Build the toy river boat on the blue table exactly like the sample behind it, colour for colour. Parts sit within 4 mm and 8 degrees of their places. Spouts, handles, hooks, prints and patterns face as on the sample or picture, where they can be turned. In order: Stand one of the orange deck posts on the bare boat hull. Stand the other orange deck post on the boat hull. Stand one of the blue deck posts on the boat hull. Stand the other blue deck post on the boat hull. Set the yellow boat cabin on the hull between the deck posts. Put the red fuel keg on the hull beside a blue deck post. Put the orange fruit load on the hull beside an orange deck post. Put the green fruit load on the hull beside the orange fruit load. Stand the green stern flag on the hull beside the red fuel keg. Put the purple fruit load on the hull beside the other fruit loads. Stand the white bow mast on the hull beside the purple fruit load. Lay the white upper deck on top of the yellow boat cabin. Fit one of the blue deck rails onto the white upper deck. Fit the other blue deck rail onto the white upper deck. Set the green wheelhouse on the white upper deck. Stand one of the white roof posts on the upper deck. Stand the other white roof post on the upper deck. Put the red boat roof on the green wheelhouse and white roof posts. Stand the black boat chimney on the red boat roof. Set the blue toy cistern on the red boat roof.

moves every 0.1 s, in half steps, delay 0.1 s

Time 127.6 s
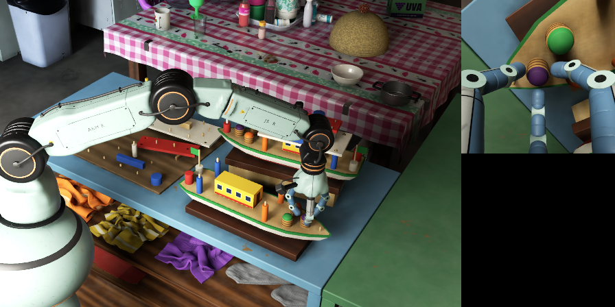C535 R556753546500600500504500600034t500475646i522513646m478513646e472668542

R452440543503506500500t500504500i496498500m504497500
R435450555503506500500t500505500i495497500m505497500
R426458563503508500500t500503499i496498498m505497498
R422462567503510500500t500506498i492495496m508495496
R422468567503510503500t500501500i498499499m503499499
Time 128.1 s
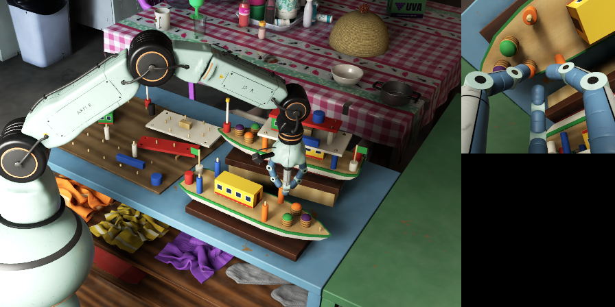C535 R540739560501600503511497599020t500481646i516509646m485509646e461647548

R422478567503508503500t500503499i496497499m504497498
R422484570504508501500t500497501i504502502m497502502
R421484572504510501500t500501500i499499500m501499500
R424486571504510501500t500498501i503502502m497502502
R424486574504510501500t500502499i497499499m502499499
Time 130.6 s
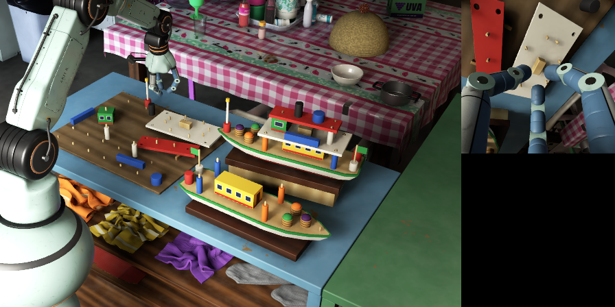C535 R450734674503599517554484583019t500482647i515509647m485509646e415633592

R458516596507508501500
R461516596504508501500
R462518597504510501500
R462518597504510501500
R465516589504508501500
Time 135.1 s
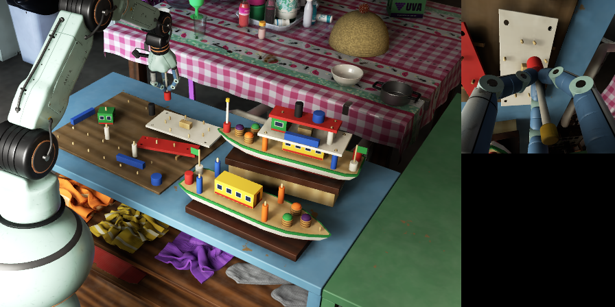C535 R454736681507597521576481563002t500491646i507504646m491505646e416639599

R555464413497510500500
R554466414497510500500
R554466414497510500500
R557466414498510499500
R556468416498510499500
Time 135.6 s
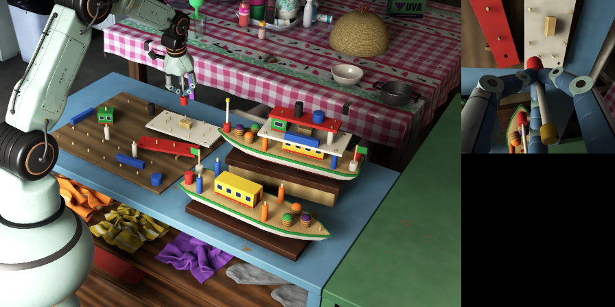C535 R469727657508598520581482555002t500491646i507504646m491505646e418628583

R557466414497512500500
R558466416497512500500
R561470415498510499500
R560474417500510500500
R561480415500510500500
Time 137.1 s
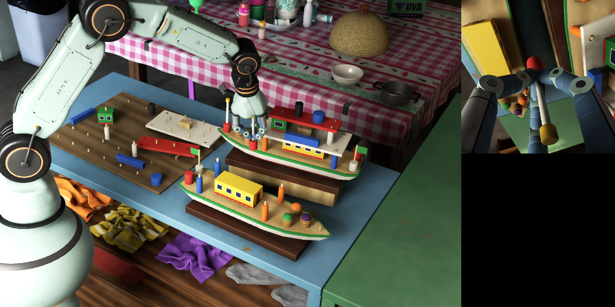C535 R522721587514598517594481529002t500491646i507504646m491505646e436625556

R571516419498512499500
R571518419498512499500
R569520422498510499500
R567524423500510497500
R567530423500510497500
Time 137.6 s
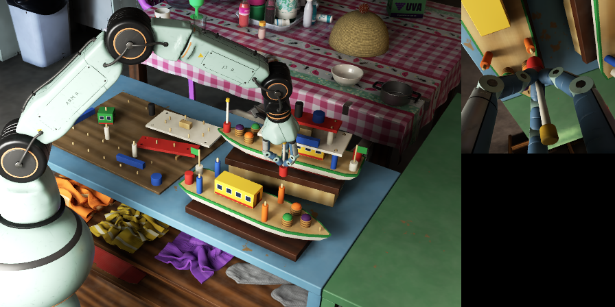C535 R542726565516598514596482519002t500491646i507504646m491505646e450634549

R569534425500510497500
R568534426501510498500
R560536435501510498500
R550542443498508499500
R537542461498506499500
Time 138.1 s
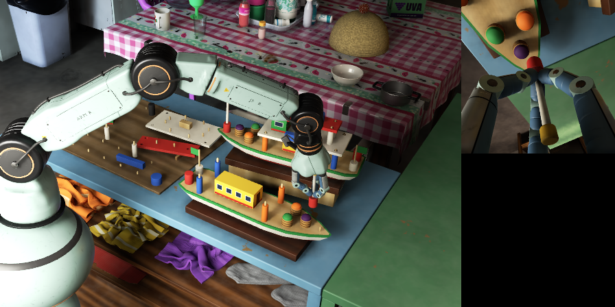C535 R560736545518597514598481510002t500491646i507504646m491505646e464650539

R521538479
R509528489500502497500
hold
hold
hold
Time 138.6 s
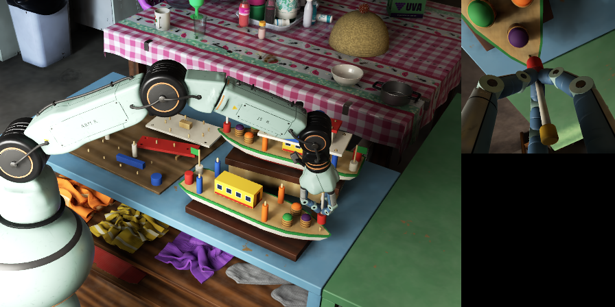C535 R564743541519597513598480508002t500491646i507504646m491505646e469659536

R502502501497500503500
R503506503495500506500
R503510503492500509500
R503510503491500511500
R503510503492500506500
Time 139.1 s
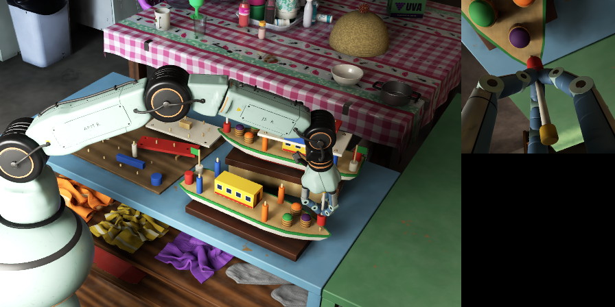C535 R564744541514599508599485509002t500491646i507504646m491505646e471663537

R502510501496500502500
R500510500499500502500i490495494m511494493
R500510500
R500510500
R500510500
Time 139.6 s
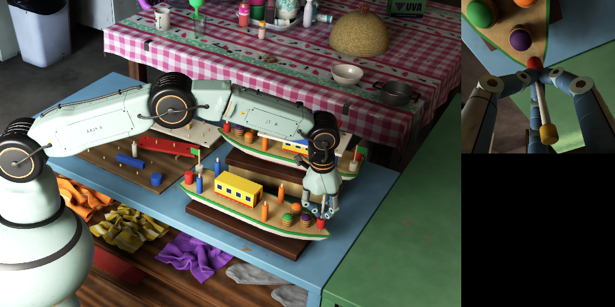C535 R565747541511599506599488509002t500491646i507504646m491505646e473667538

R500510500
R500510500
R500508500
R500508500
R500508500
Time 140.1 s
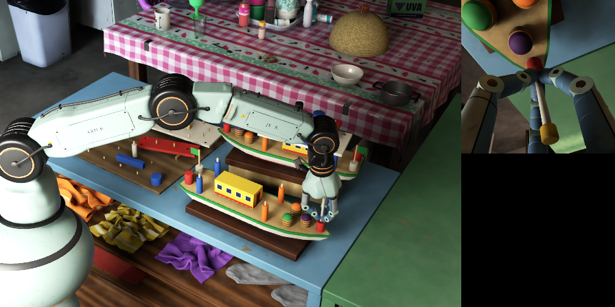C535 R565750541511599506599488509002t500491646i507504646m491505646e473668538

hold
hold
Rt500506497i493496496m508495495
Rt500502499i497499499m503498499
Rt500499500i501501500m499500500
Rt500497500i503502500m497502500
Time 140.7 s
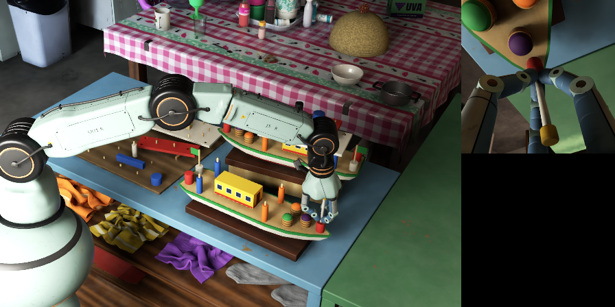C535 R565750541511599506599488509003t500491646i507505647m490505646e473669538

R500502500t500495500i504502500m496502500
Rt500490500i510505500m492505500
Rt500492500i508504500m495503500
hold
R500496500i502501500
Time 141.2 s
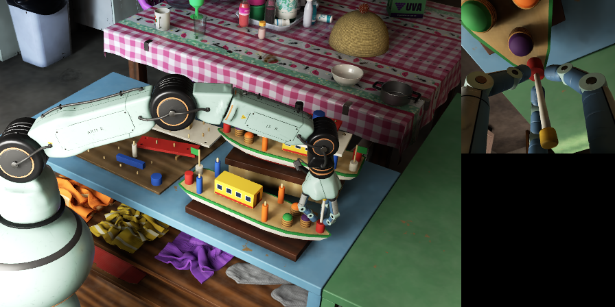C535 R565751541511599506599488509022t500481646i516509646m483509646e473669538

R500478500
R500454500
R500428500
R496414502t500493500i506503500m494504500
R478410510500504500500t500489500i509505500m491505500
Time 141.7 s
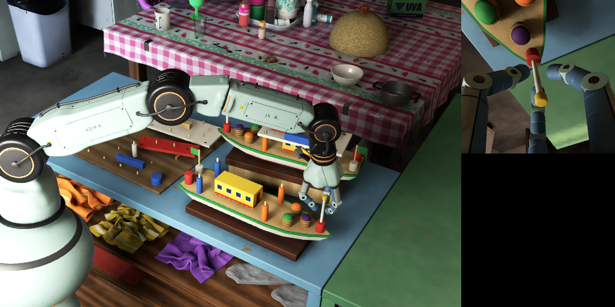C535 R565738541512599506599488509023t500480646i517510646m483510646e472665538

R453424523502508501500
R429452536500512503500
R409478545502518504500
R404494551502518504500
R404496551502518504500
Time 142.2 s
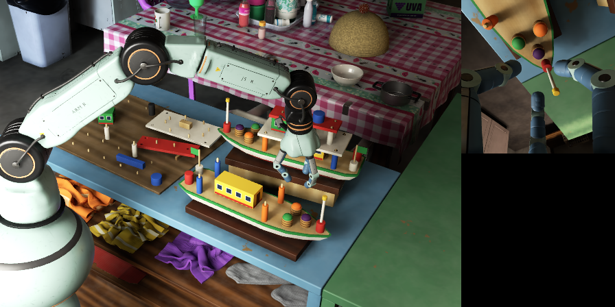C535 R547725550511599505599489497043t500470646i526515646m474514646e458643543

R404498554500518506500
R403500556500518506500
R406500558502520504500
R410500562502520504500
R412500567500520506500
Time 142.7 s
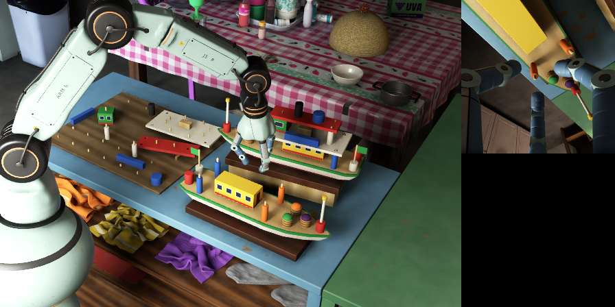C535 R521724565509599504597492479044t500470646i526515646m474515646e440626549

R415502569500520506500
R420502573502520504500
R424502577502518504500
R429504581500520503500
R433506588500522503500
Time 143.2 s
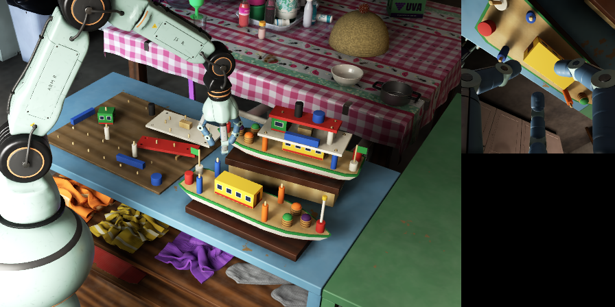C535 R498725585507600503592495461044t500470646i526515646m474515646e425619556

R439506590502520504500
R446506591502520504500
R451508598502520504500
R458510599502520504500
R461518602500520503500
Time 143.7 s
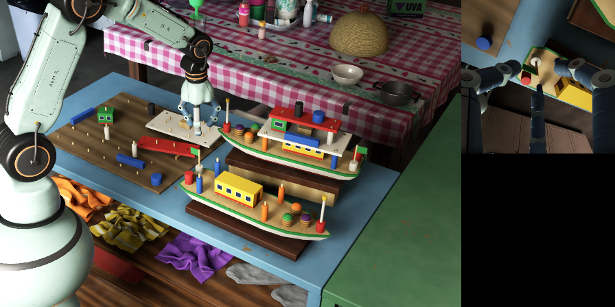C535 R482727611505600502583497444044t500470646i526515646m474515646e420619564

R467528598500520503500
R474540597502518504500
R478550595503516503500
R482556596502516501500
R485554593502516501500
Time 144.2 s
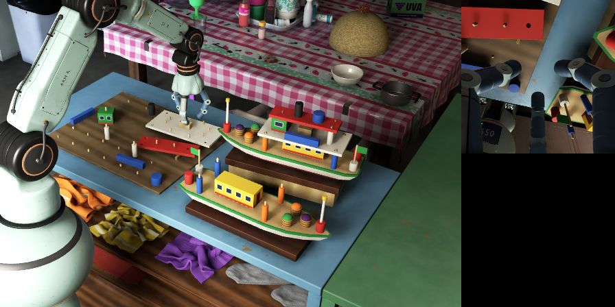C535 R474737637502600501572499430044t500470646i526515646m474515646e423628580

R486554594502516501500
R487554593502516501500
R490556593502516501500
R491554588502516501500
R492548581502514501500
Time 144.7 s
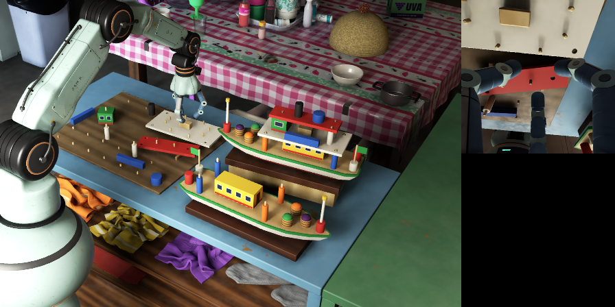C535 R470752663500600500560500420044t500470646i526515646m474515646e428646598

R495542570502512501500
R496534550502508501500
R498528536500506500500
R500514518
hold
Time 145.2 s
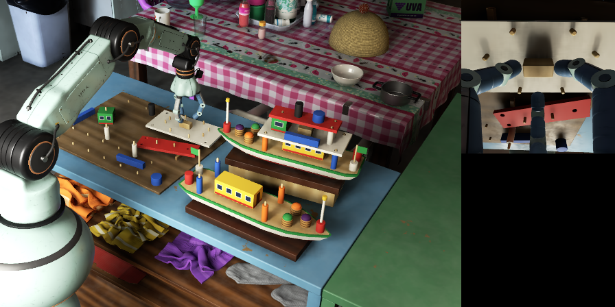C535 R468762678499600499553500415044t500470646i526515646m474515646e429664609

R501500498
hold
R500500500
hold
R500504500
R502512501501500498500
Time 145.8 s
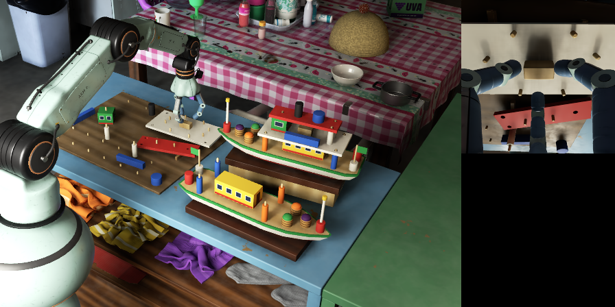C535 R469762678499600500553500415044t500470646i526515646m474515646e429665610

R502518501
R500522500
R500522500
R500518500
R502510501
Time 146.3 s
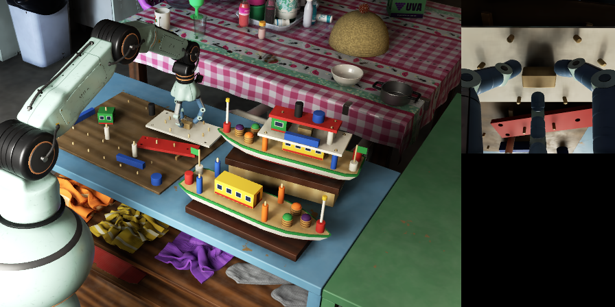C535 R469766679500600500553500415044t500470646i526515646m474515646e429667611

hold
hold
Rt500504500i496498500m504498500
hold
Ri496498500
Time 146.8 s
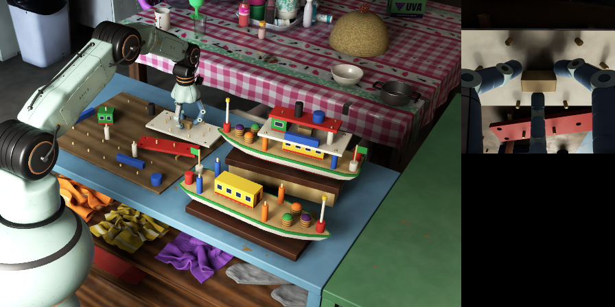C535 R469768679500600500553500415040t500471646i524514646m476514646e430668611

Rt500504500i496498500m504498500
Ri496498500
Rt500504500i496498500m504498500
Rt500504500i496497500m504498500
Ri501500500m499500500
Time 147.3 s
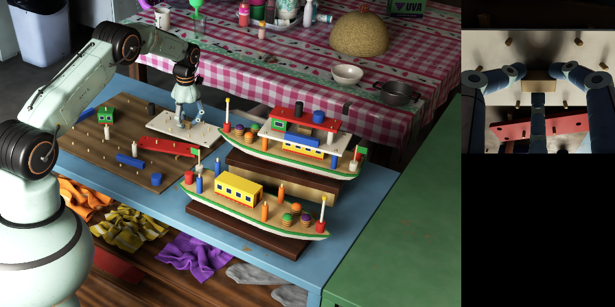C535 R469768679500600500553500415030t500477646i519511647m480512647e430668611

Rt500501500i497499499m503499499
Rt500503499i493497497m507496497
Rt500503498
Rt500504498i493496497m508495497
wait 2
R500478497
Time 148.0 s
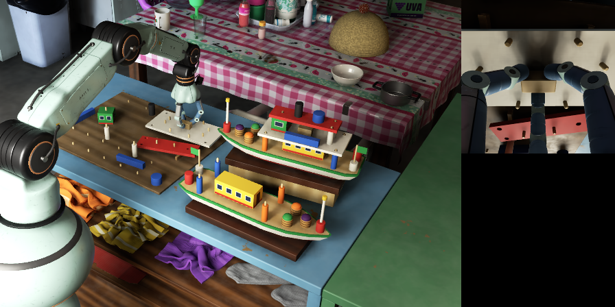C535 R469768679500600500553500415025t500479645i516507645m480511646e430668611

R498452493500496500500i495500498
R493428483500490500500
R490412472500482500500
R489400464500476500500i495501499
R489398458500474500500
